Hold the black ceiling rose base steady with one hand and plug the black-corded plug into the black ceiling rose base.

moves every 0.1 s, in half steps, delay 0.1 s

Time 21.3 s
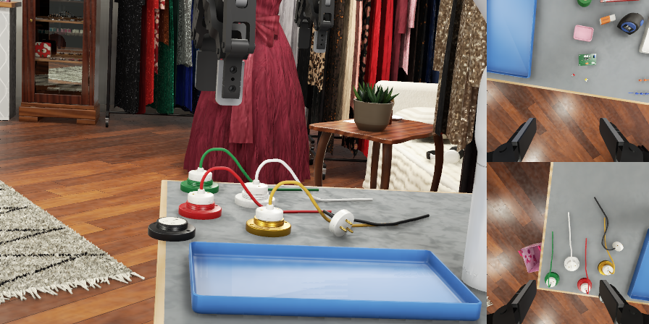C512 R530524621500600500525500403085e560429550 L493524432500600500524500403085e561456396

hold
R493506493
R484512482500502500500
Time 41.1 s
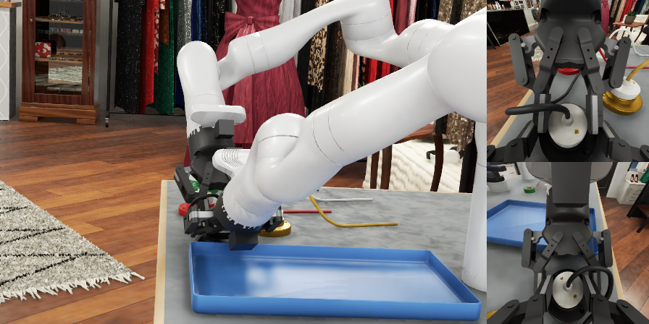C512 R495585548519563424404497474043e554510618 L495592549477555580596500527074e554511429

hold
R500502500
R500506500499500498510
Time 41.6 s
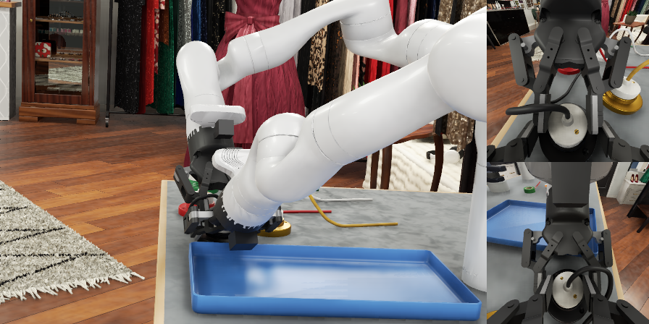C512 R495586548519562424404498474043e554510617 L495592549477556580596500528074e554511429

hold
R501500502
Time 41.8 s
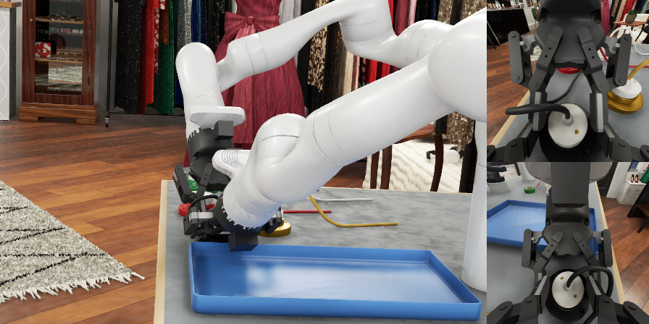C512 R495586548519562424404498474054e553510617 L495593549477556580596500528074e554511429

R498492508
R496484516e503498501 L500500500500500500511
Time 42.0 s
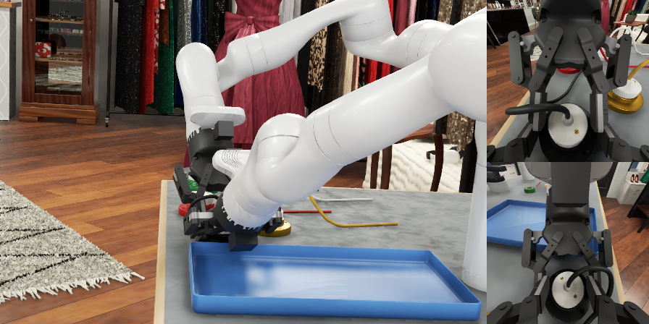C512 R495586548520562424404498473054e554510617 L495593549477556580596500528074e554511429

R492472526e503494501
R492466533500500500503
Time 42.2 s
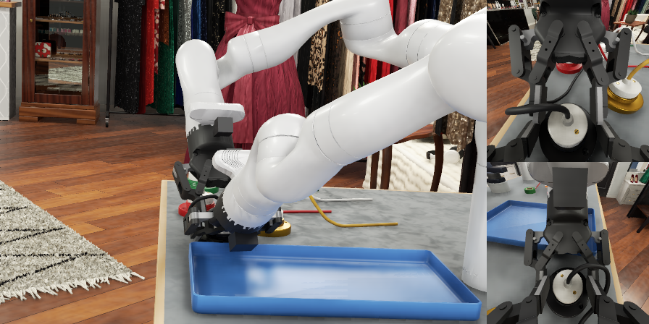C512 R495583550519562424404498473054e554510618 L495593549477556580596500528075e554511429

R491454538
R491446538500500500508 L500498500
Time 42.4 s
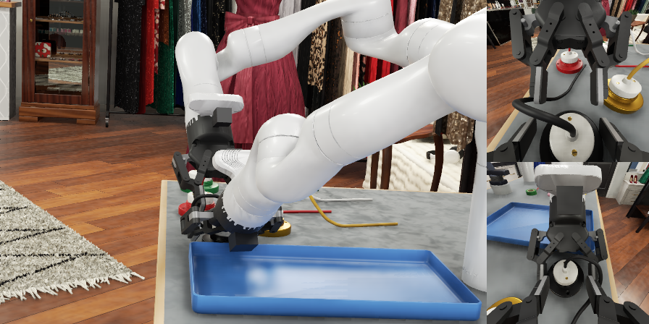C512 R494579554519562424404498474056e554507617 L495593549477556580596500528085e554511429

R488438542 L502490492
R489432544500500500505 L505480481
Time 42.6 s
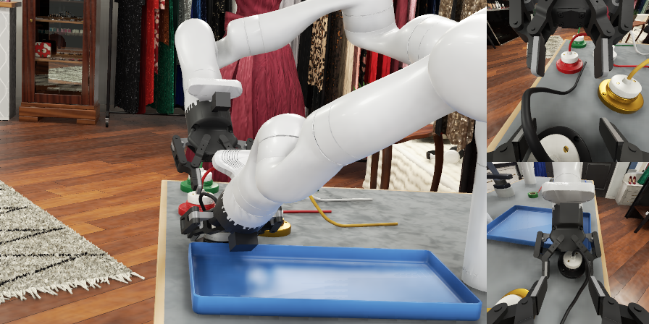C512 R493574558519563424403497474062e554506617 L495593549477556580596500528085e554511429

R490432541 L505464466
R490436537 L511454456
